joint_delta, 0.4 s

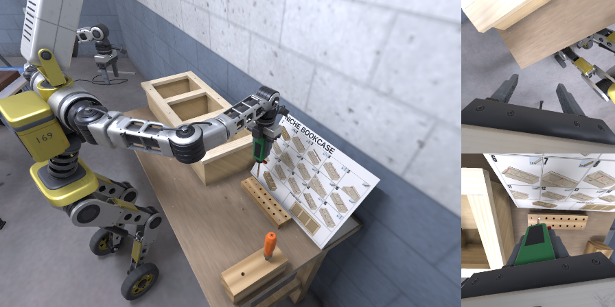R joints 96 70 -89 66 90 -97 -3, 455 -532 210, 0 0 -100, -1 -100 0, 42. L joints 104 74 -87 122 105 -103 -5, 334 300 254, -5 -1 -100, -82 -57 5, 78. Torso joints 360. Base. Camera -134 -927 810, 55 51 -66, 68 -73 1

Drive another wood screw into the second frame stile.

R482511499514502519503490 L500501500500500500499500 B500500500
